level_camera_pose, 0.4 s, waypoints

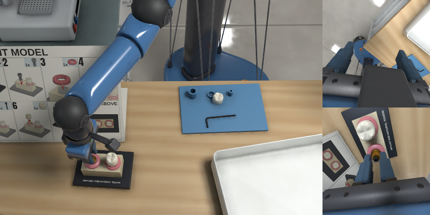R -199 937 404, 0 100 0, -20 0 -98, 19. L 600 772 552, 0 100 0, -83 0 -56, 94. Base. Camera 1039, -1 86 51, 100 1 0
R450734351500600500480500402019 L650693388500600500417500444094 B500500500

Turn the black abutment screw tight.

R450734351500600500563500423019
